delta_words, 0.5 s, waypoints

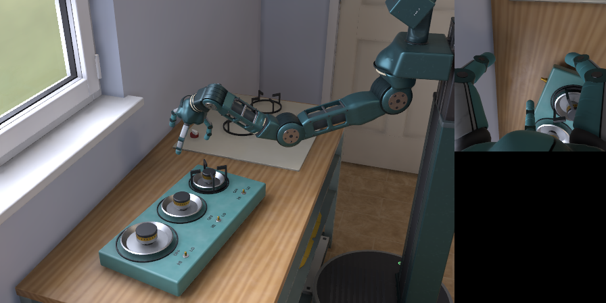R -145 843 1590, -24 93 27, 67 36 -65, 128, tips 0 -72 153, 62 36 152, -63 36 153. Base. Camera 1004, 0 49 87, 100 1 0

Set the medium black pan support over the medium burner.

R left 56 up 9 away 78 tipnear 4 ccw 23 tipright 3 close 3t500502499i499499500m502499500 B500500500
